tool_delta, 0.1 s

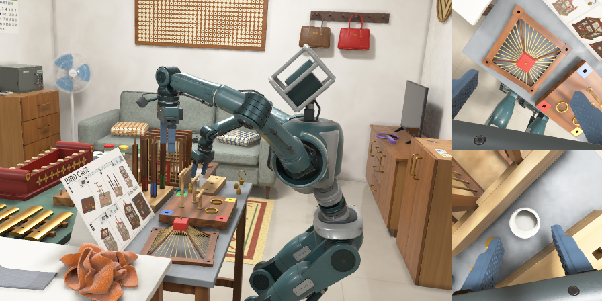R -100 623 2044, -19 97 16, 65 0 76, 57. L -167 327 1377, 0 100 0, -32 0 95, 110. Base. Camera 689, 1 24 97, 100 -5 0

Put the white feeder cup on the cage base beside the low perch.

R507500524500499500500 L500500500 B500500500
